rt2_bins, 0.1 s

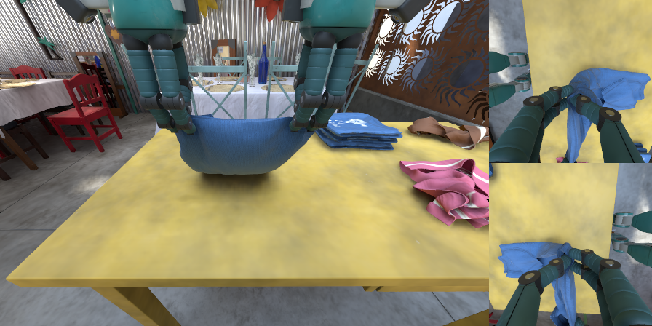R 413 -82 980, 7 2 -100, -100 1 -7, 0, tips 0 -7 146, 12 6 146, -12 5 147. L 411 87 978, 7 0 -100, 100 -1 7, 0, tips 0 6 146, 12 -3 147, -12 -7 148. Base. Head 0 35. Camera 193 0 1058, 82 0 -57, 0 -100 0

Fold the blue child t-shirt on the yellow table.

0 128 128 128 128 128 128 255 128 128 128 128 128 128 128 128 128 128 128 128 128 128 128 255 128 128 128 128 128 128 128 128 128 129 128 128 128 128
